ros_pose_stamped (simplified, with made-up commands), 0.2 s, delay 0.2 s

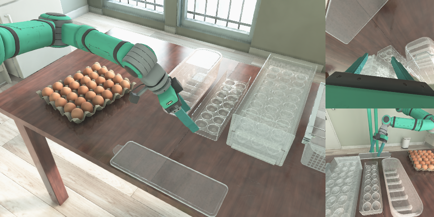R 154 -546 122, 0 -55 -83, 100 1 -1, 89. Camera -480 -336 726, 75 -14 -65, -18 -98 0
pose: {position: {x: 0.1544, y: -0.5459, z: 0.1219}, orientation: {x: 0.672, y: 0.682, z: -0.208, w: 0.202}}
gripper: {position: 0.0887}

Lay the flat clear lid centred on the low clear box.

pose: {position: {x: 0.1119, y: -0.4943, z: 0.1203}, orientation: {x: 0.767, y: 0.571, z: -0.238, w: 0.173}}
gripper: {position: 0.1244}
